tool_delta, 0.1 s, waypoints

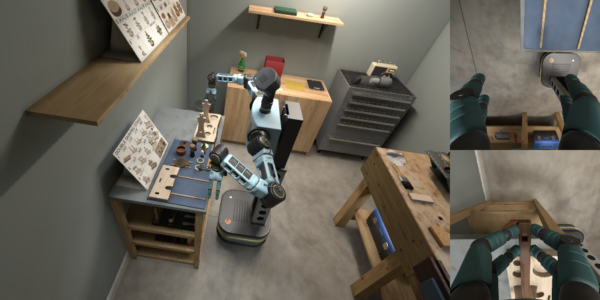R -11 1073 1767, -2 100 -5, 99 1 -11, 11, tips 18 -14 130, 19 14 130, -19 14 130, -19 -14 130. L 50 937 758, 0 100 0, 11 0 99, 112, tips 19 66 131, 19 -66 131, -19 -66 131, -19 66 131. Base. Camera 1155, 7 67 74, 99 -11 0

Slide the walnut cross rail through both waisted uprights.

R486501502499500501489t500521490i501463475m501463474r501536476 L500501500500500500500 B500499500
